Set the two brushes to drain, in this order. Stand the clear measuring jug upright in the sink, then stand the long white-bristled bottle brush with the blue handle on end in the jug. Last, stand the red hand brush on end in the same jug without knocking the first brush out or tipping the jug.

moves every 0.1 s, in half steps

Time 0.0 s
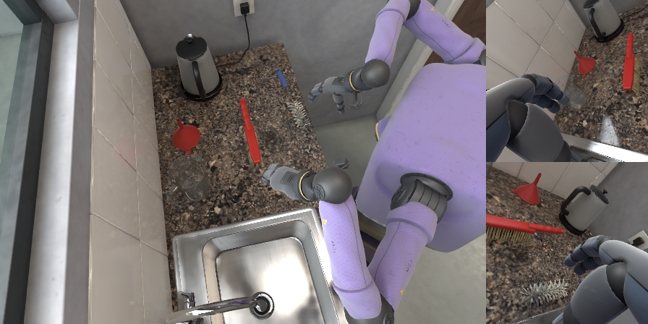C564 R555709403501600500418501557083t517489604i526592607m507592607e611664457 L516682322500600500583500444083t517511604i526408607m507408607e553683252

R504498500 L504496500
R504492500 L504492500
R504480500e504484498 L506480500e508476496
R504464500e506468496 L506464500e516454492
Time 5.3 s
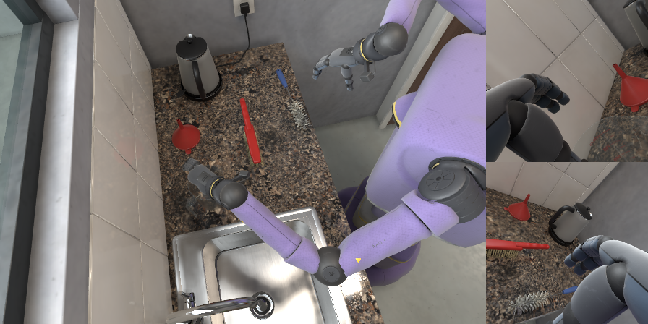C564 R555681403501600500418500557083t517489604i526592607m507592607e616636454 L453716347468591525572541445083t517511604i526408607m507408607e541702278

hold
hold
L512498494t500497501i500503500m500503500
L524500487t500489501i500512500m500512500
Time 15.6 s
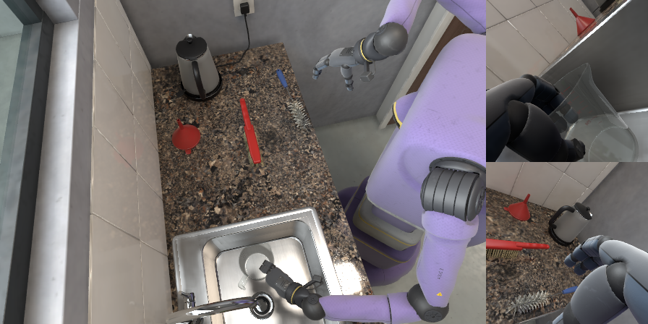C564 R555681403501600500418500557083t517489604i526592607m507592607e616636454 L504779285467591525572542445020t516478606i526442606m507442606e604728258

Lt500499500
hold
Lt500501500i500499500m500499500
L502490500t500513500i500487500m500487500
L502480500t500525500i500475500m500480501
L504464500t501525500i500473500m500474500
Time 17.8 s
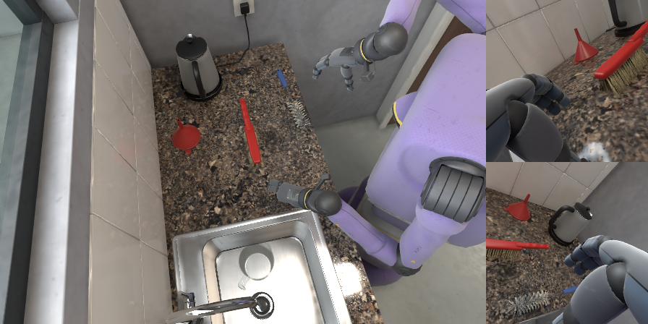C564 R555681403501600500418500557083t517489604i526592607m507592607e616636454 L518747348487593534596521479079t517507605i526413606m507413606e601745289

L524488603510484484500e447506547
L524488603510484482500e439502547
L526488603510482482500e437498553
L526488605510482482500e437494559
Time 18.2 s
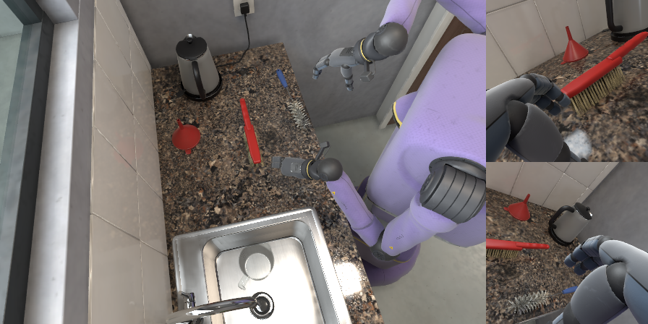C564 R555681403501600500418500557083t517489604i526592607m507592607e616636454 L523745371494592540599510493079t517507605i526413606m507413606e590746300

L526488605510482482500e436490565
L524486603510482482500e438484569
L524488603510484482500e442478571
L526488603510484482500e444474575
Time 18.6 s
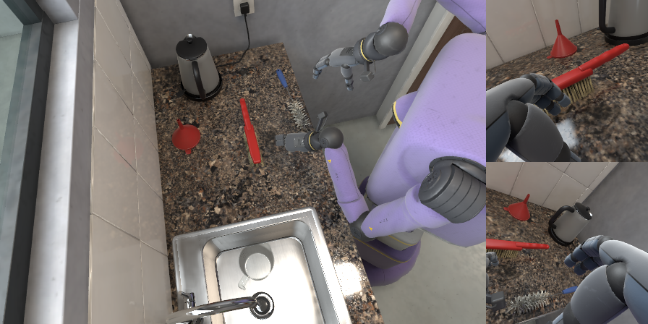C564 R555681404501600500418500557083t517489604i526592607m507592607e616636454 L528743394500589546600496507079t517507605i526413606m507413606e577742314

L526488603510482482500e448470577
L526488603510482482500e454464579
L524488601510482482500e460458579
L524488595510484484500e476460579
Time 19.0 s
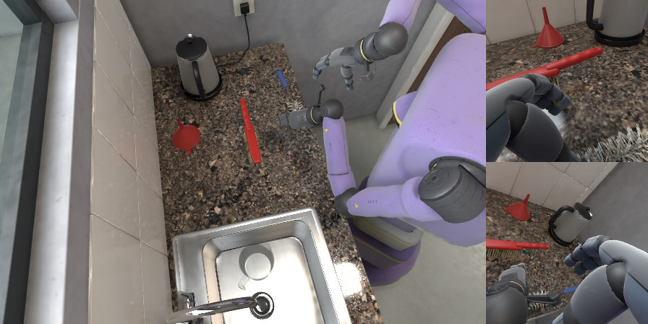C564 R555681404501600500418500557083t517489604i526592607m507592607e616636454 L533741416505585553597482519079t517507605i526413606m507413606e567735331

L520488582508486486500e500468576
L517490564506490488500e509476560
L513492542506492492500e501482538
L508496520
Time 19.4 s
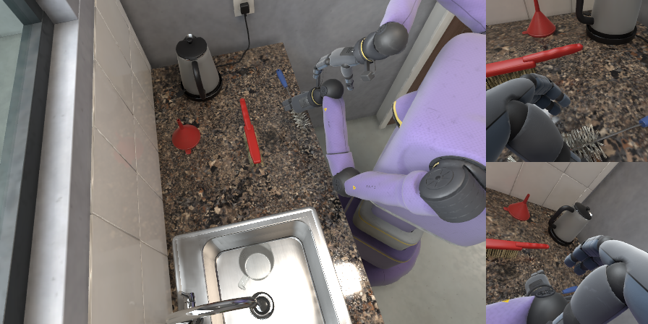C564 R555681404501600500418500557083t517489604i526592607m507592607e616636454 L537739431507582557593473526079t517507605i526413606m507413606e567730343

hold
hold
hold
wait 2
L500498498
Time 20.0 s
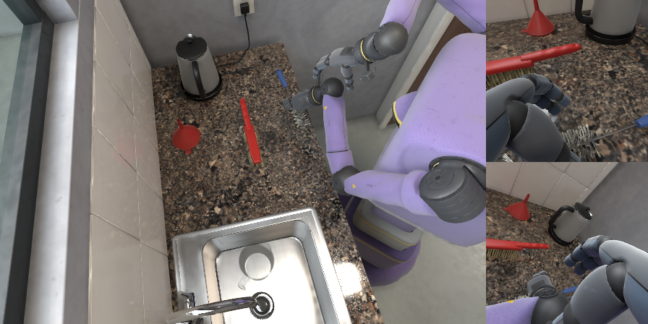C564 R555681404501600500418500557083t517489604i526592607m507592607e616636454 L537739432507581558592473527079t517507605i526413606m507413606e567729344

L498500498
hold
L502498498
hold
L502498498t500497500i500501500m500501500
L502506500t500498500i500502500m500502500
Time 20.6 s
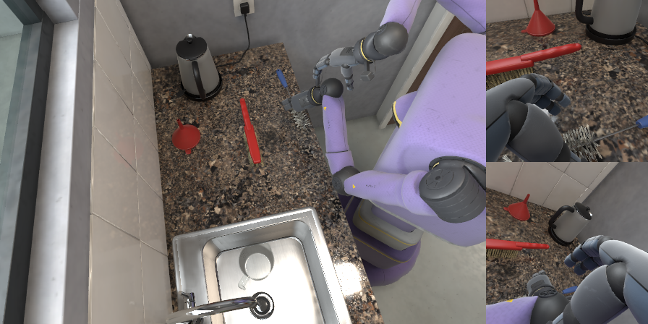C564 R555681404501600500418500557083t517489604i526592607m507592607e616636454 L536740431507581558592473527078t517506605i526413606m507413606e567729344

L502516502
L502532506
L500544510500498500500e496500496
L502550512e488494496
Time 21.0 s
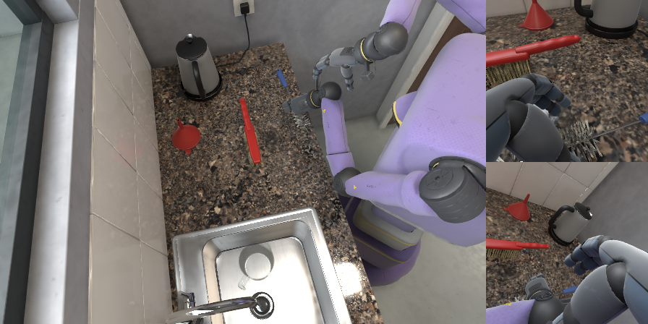C564 R555681404501600500418500557083t517489604i526592607m507592607e616636454 L536745433507581558592473527075t517505605i526414606m507414606e568730343

L500548512e494496500
L502542512e504500504
L504530510
L504518506
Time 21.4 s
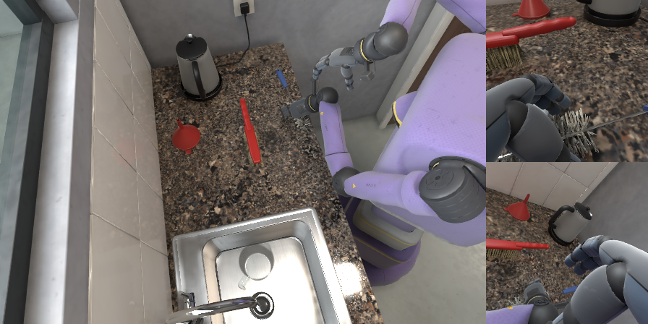C564 R555681404501600500418500557083t517489604i526592607m507592607e616636454 L536755436507581558592473528075t517505605i526415606m507415606e568730343

L504510504
hold
L502498500
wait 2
Lt500493500i500506500m500506500
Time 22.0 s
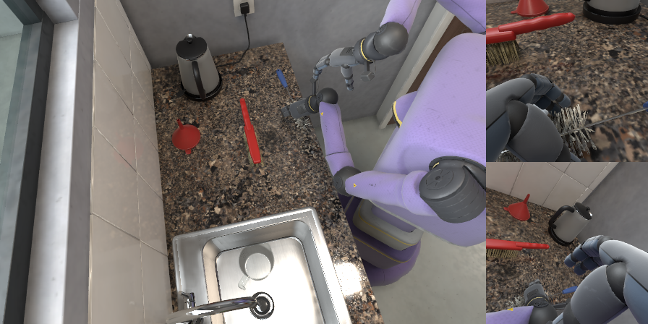C564 R555681404501600500418500557083t517489604i526592607m507592607e616636454 L536758436507581558592473528075t517505605i526415606m507415606e568730344

hold
Lt500494500i500506500m500506500
Lt500494500i500505500m500505500
Lt500493500i500505500m500505500
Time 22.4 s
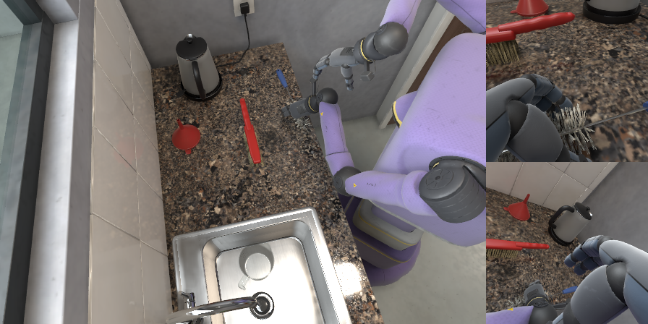C564 R555681404501600500418501557083t517489604i526592607m507592607e616636454 L536758436507581558592473528058t517496605i526423606m507423606e568730344

Lt500494500i500505500m500505500
Lt500494500i500505500m500505500
Lt500495500i500505500m500505500
Lt500499500i500501500m500501500
Lt501486499i500509499m500504500
Lt502473496i500517497m500509499
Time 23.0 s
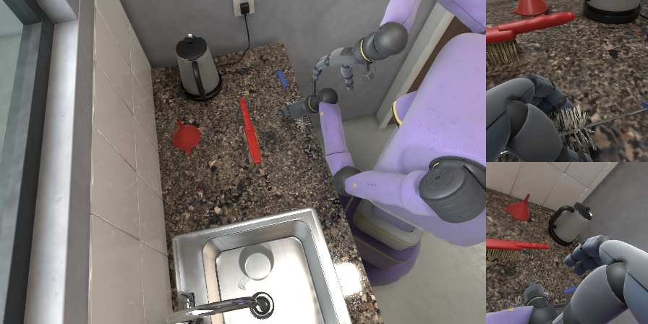C564 R555681404501600500418500557083t517489604i526592607m507592607e616636454 L536758436507581558592473528050t517492605i526427606m507427606e568730344

Lt502465492i500524494m500513498
hold
Lt503466491i500525494m500514498
hold
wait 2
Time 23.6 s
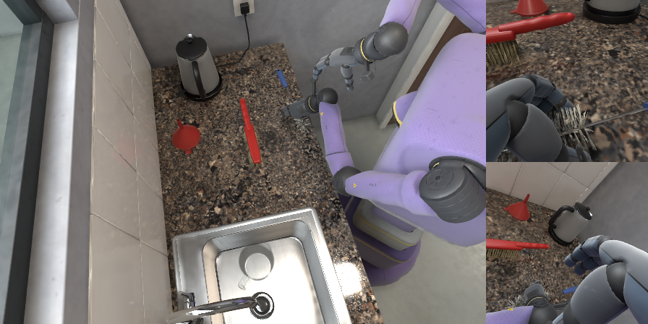C564 R555681404501600500418500557083t517489604i526592607m507592607e616636454 L536758436507581558592473528047t517490606i526427607m507427607e568730344

L502488498
L502476498e482488502
L500456498e468478503
L498438496e472478505
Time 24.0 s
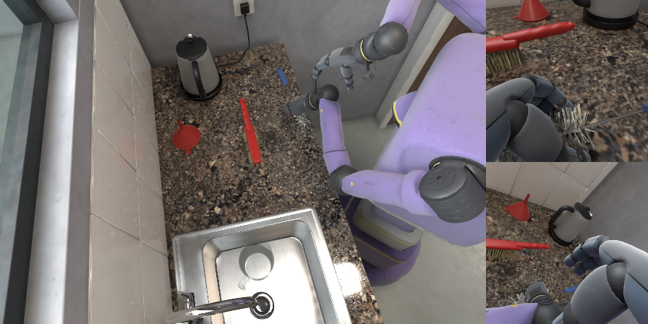C564 R555681404501600500418501557083t517489604i526592607m507592607e616636454 L536751436507581558592473528047t517490606i526427607m507427607e565728344

L498424490e478480507
L498424488e482482508
L498440488e486486506
L498460490e490490504
